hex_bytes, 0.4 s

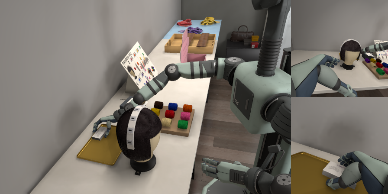R -299 745 906, -44 74 -51, -88 -25 39, 57, tips 14 6 105, 18 76 106, 3 76 105, -11 79 102. L 188 540 480, -2 56 83, 99 11 -5, 81, tips 13 10 103, 18 -89 104, 3 -90 105, -11 -90 102. Base. Camera 769, -4 51 86, 100 8 0

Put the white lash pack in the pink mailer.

7F27FC8198008008007DD7F682A8027FF7C48008007B88018028177FC800800800800800800000800800800800800800800800800800800800800800800
